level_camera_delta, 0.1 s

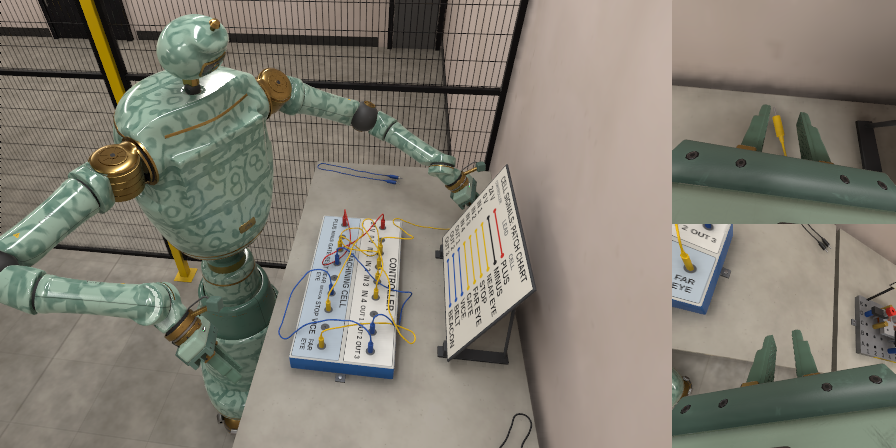R -222 837 499, 65 71 -28, 18 -50 -85, 22. L 443 965 1126, 69 69 -20, -28 0 -96, 34. Base. Camera 1024, -2 67 74, 100 2 0

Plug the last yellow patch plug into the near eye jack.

R500500500 L499511500500500500500 B500500500
